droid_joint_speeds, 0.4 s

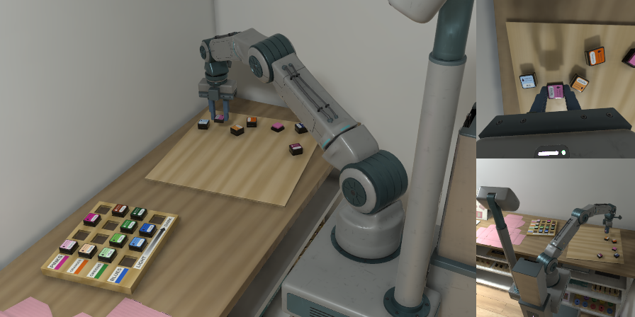R joints 21 57 -13 55 11 69 42, 663 -309 62, 0 -1 -100, -96 -28 0, 32. Torso joints 505. Base. Camera -219 945 877, 46 -70 -54, -85 -52 -5

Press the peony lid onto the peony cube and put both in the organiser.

[0.33, -0.36, 0.22, 0.60, -0.23, -0.27, -1.34, 0.82, 0.000, 0.000, 0.000, 0.000]
